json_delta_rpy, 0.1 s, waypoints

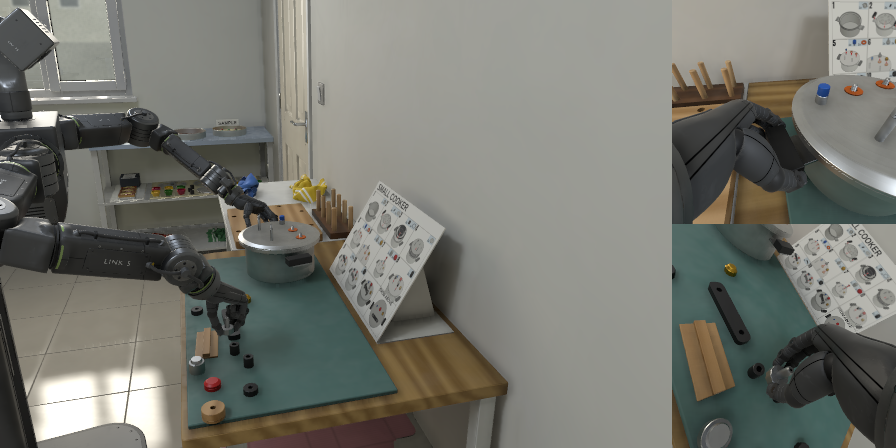R 383 -449 84, -1 1 -100, 93 37 0, 18, tips 13 24 104, 21 54 106, 5 55 105, -8 35 47, -18 35 43. L 610 53 90, 0 -64 -77, -100 -1 1, 60, tips 13 -10 104, 18 -82 105, 3 -83 105, -11 -79 102, -23 -79 90. Base. Camera 184 -1386 624, 40 86 -33, 91 -42 0

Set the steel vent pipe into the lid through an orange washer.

{"right": {"position": {"x": 62.6, "y": 85.1, "z": 41.8}, "rotation": {"roll": 0.1, "pitch": -0.3, "yaw": -1.6}, "grip": 0.03, "thumb": {"thumb_x": 1.5, "thumb_y": 14.6, "thumb_z": -4.7}, "index": {"index_x": -1.5, "index_y": -8.0, "index_z": -2.2}, "middle": {"middle_x": -0.7, "middle_y": -6.7, "middle_z": -2.5}, "ring": {"ring_x": -0.1, "ring_y": 0.1, "ring_z": 0.0}, "little": {"little_x": 0.5, "little_y": -0.7, "little_z": 0.5}}, "left": {"position": {"x": 0.0, "y": 0.8, "z": 0.9}, "rotation": {"roll": 0.0, "pitch": 0.2, "yaw": -0.3}, "grip": 0.57, "thumb": {"thumb_x": -0.1, "thumb_y": -3.5, "thumb_z": 0.3}, "index": {"index_x": 0.0, "index_y": 3.0, "index_z": 1.0}, "middle": {"middle_x": 0.0, "middle_y": -1.0, "middle_z": 0.2}, "ring": {"ring_x": 0.0, "ring_y": 0.7, "ring_z": 0.0}, "little": {"little_x": 0.1, "little_y": -0.1, "little_z": 0.0}}, "base": {"forward": 0.0, "left": 0.5, "turn_left": 0.0}}
